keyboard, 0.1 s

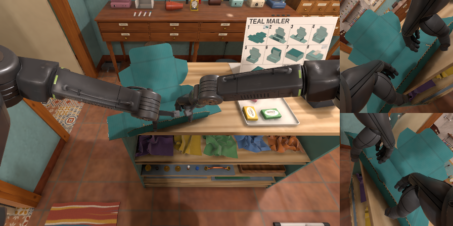R 55 484 394, 4 100 -6, -58 7 81, 52, tips 12 7 105, 17 71 106, 3 72 105, -10 72 102, -24 74 92. L -56 483 358, 1 100 -7, 10 -8 -99, 52, tips 13 -7 105, 18 -71 106, 4 -71 105, -11 -72 102, -23 -71 93. Base. Head 0 50. Camera 1374, 0 77 64, 100 0 0

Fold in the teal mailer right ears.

-
